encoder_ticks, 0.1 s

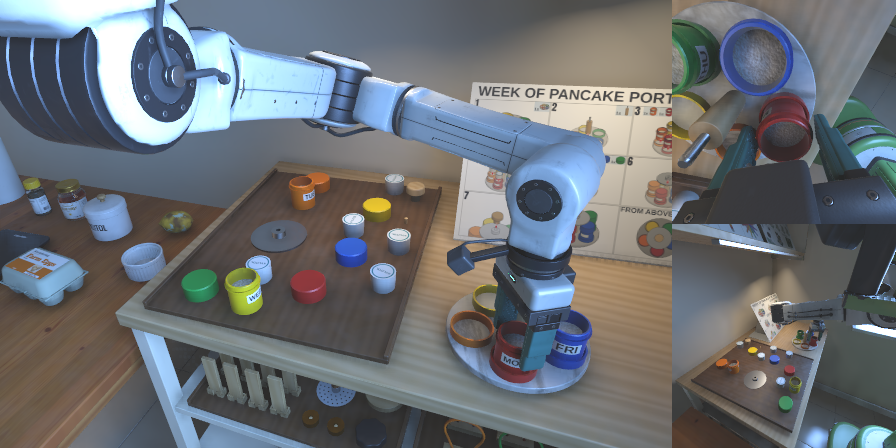R joints 2 73 101 106 -70 -84 -50, 535 -344 63, 0 0 -100, -88 -47 0, 64. Torso joints 506. Base. Camera 51 -287 531, 79 31 -54, 33 -94 -5
2073,2879,3201,3259,1246,1089,1485,64,506,0,0,2048

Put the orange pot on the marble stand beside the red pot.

2073,2882,3197,3262,1243,1086,1484,71,507,0,0,2048
